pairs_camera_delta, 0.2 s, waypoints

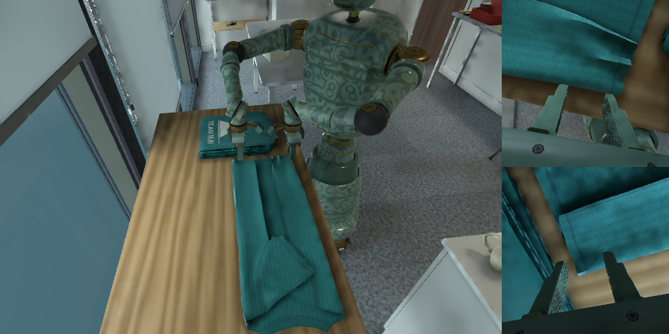R -41 -59 1168, 5 74 68, -1 68 -74, 43. L 164 -58 1157, 5 74 67, -12 -66 74, 42. Base. Camera 1617, -4 -74 -68

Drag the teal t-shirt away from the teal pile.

R: position x=-4 y=+3 z=+6 rotation rx=-0.3 ry=-5.1 rz=-4.8 | L: position x=-30 y=-13 z=+24 rotation rx=-0.1 ry=-0.2 rz=+0.4 grip=+3 | base forward=+0 left=-1 turn_left=+0.1
